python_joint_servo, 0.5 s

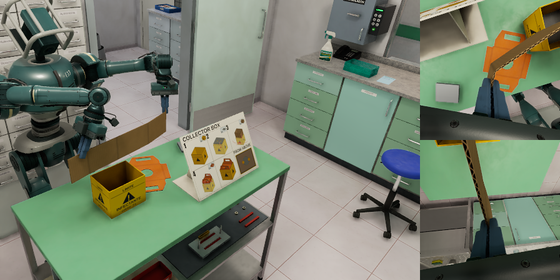R joints 116 16 -110 63 -84 109 -52, 560 -206 310, 0 -46 -89, 100 2 -1, 2. L joints 102 44 -79 83 -84 99 1, 537 236 310, 15 -12 -98, -64 -77 -1, 2. Torso joints 463. Base. Camera 1460 -784 1001, -47 71 -52, 81 59 7
right.servo_j([2.017, 0.288, -1.927, 1.104, -1.464, 1.894, -0.910])
right.gripper.move(0.002)
left.servo_j([1.774, 0.768, -1.375, 1.452, -1.470, 1.729, 0.024])
left.gripper.move(0.002)
torso.move(0.463)
base.move(0.000, 0.000, 0.000)

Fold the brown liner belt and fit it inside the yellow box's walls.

right.servo_j([2.021, 0.286, -1.926, 1.100, -1.464, 1.899, -0.915])
right.gripper.move(0.000)
left.servo_j([1.847, 0.701, -1.468, 1.526, -1.546, 1.758, 0.935])
left.gripper.move(0.000)
torso.move(0.460)
